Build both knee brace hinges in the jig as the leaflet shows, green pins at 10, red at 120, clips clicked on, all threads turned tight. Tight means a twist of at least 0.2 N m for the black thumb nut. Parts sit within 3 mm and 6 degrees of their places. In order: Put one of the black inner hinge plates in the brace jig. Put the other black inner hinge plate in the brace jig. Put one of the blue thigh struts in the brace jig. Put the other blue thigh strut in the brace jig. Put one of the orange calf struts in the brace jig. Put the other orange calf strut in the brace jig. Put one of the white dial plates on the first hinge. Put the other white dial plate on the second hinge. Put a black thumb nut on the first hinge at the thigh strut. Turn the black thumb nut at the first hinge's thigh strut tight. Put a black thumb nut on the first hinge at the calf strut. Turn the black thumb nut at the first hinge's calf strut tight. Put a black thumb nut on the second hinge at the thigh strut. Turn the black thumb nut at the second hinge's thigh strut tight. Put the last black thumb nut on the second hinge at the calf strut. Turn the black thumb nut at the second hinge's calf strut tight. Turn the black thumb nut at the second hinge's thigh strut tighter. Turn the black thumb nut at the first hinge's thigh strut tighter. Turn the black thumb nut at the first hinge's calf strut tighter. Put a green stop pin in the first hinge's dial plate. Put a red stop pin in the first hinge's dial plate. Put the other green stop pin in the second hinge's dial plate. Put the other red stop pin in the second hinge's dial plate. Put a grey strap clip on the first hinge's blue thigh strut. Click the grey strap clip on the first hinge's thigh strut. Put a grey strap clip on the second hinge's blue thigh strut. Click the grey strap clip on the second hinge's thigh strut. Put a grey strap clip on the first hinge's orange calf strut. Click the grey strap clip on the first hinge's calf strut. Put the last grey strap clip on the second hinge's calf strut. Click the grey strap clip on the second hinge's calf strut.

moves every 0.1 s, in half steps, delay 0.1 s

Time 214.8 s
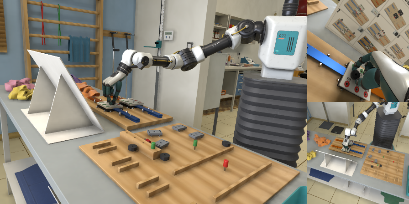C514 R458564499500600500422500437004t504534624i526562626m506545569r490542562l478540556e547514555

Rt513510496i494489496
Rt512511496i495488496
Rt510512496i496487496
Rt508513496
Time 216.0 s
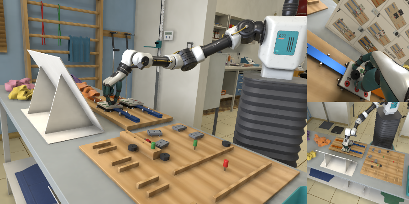C514 R458564499500600500422500437010t501530625i529565626m506545569r490542562l478540556e547514555

Rt507512499i496489498
Rt510512499i493487497
Rt511507500i494490497
Rt511506499
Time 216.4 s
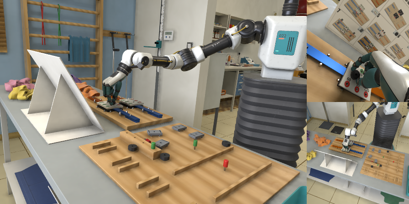C514 R458564499500600500422500437001t503537624i529561626m506545569r490542562l478540556e547514555

Rt511507498i494491496
Rt511507498i493490496
Rt511508497i492490496
Rt511510496i493489495
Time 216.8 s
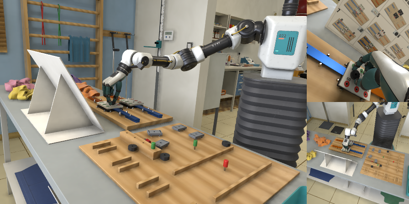C514 R458564499500600500422500437006t507533625i525563626m506545569r490542562l478540556e547514555

Rt510511496i494488496
Rt509512496i496487496
Rt508513496
Rt503499500i498501500
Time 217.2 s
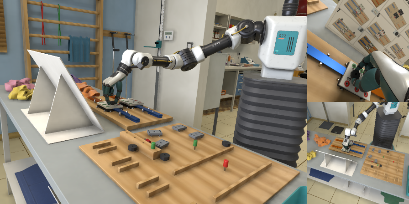C514 R458564499500600500422500437009t515531624i516566626m506545569r490542562l478540556e547514555

Rt501496500i499504500
Rt500495500
Rt496497499i504503499
Rt489500500i510499500
